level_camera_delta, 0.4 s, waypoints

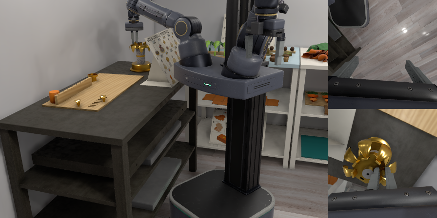R -194 395 2264, 0 100 0, -99 0 -16, 13. L 305 252 1102, 0 100 0, 54 0 -84, 110. Base. Camera 581, -1 35 94, 100 3 0

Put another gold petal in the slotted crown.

R497471484501494500500 L500500500500500500500 B500500500
